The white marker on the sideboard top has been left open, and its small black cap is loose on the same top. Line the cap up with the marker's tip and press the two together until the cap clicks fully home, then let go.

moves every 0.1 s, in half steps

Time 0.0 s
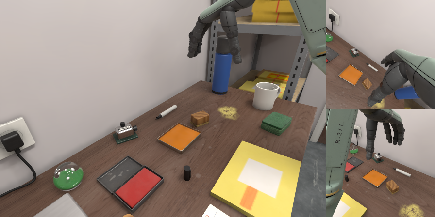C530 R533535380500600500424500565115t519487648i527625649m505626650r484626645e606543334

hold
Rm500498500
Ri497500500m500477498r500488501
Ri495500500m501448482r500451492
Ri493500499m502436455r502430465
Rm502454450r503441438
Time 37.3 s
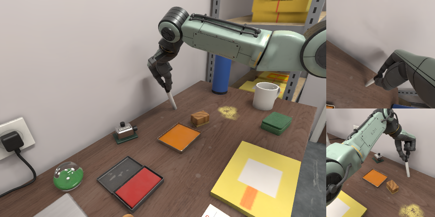C530 R498571415524595518440500580004t520540649i521571650m508554576r487552567e581525342

R455542461477500529500
R456546467476500532500
R462554471476500532500
R468562476476500532500
R477564482478500531500
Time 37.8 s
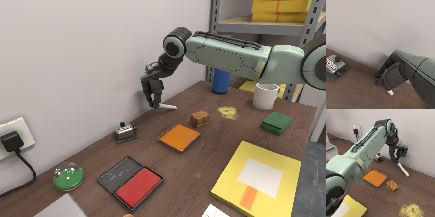C530 R486586405497600497440500580004t520540649i521571650m508554576r487552567e584532343

R486556491482500526500
R492544496485500521500
R496530498491500514500
R499520498494500509500
R500510500495500506500
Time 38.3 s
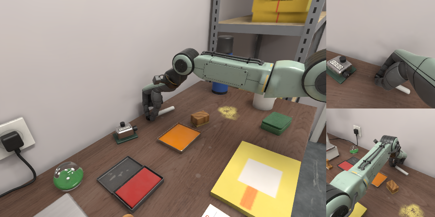C530 R483596403481597486440500580004t520540649i521571650m508554576r487552567e588539344

R500506500
R502504499
hold
Rt500507498
hold
Rt500504499i501495499
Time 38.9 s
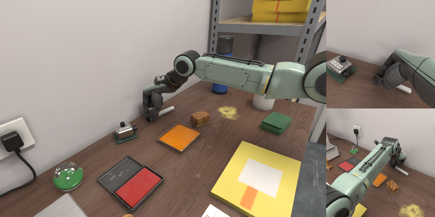C530 R483597403479597484440500580004t520540649i521571650m508554576r487552567e589540344

Rt500501500i500499500
R500500500t500499500i500501500
hold
Rt500499500i500501500
Rt500499500i500501500
Rt500496500i499504500
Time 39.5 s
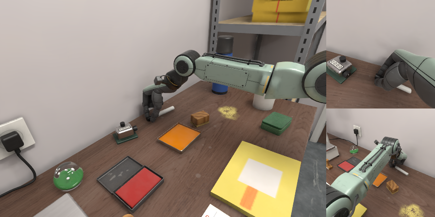C530 R483597403480597484440500580007t520538649i521573651m508554576r487552567e589540344

Rt500491500i499509499m500501504r500498505
Rt500487499i499511499m500498508r500497507
Rt499488499m500496507r500498509
Rt499494500i499503500m500499507r500499507
Rt500501500r500500505
